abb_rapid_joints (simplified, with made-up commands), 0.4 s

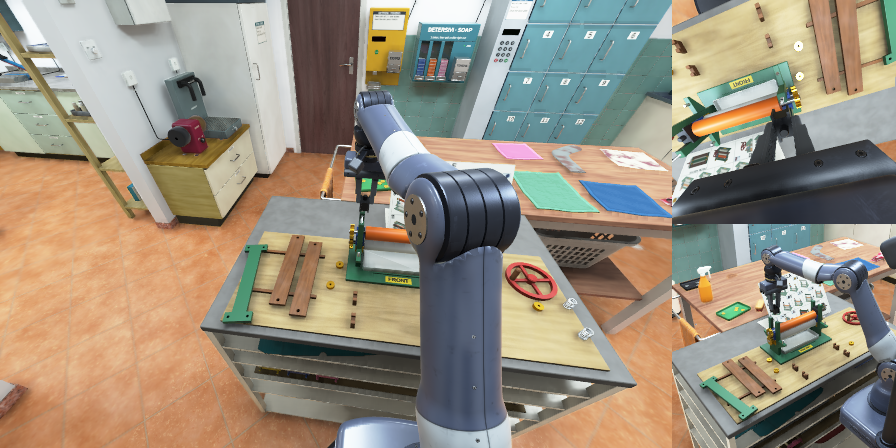R joints -17 40 43 0 97 18, 585 164 267, 0 0 -100, 2 100 0, 24. Torso joints 488. Base. Camera 25 166 662, 75 10 -66, 14 -99 0
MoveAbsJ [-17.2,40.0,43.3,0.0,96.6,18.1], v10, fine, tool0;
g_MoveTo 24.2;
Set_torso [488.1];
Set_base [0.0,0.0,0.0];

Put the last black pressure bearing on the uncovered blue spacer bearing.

MoveAbsJ [-17.7,40.9,42.2,-0.1,96.8,17.9], v20, fine, tool0;
g_MoveTo 14.5;
Set_base [0.0,-0.1,0.0];
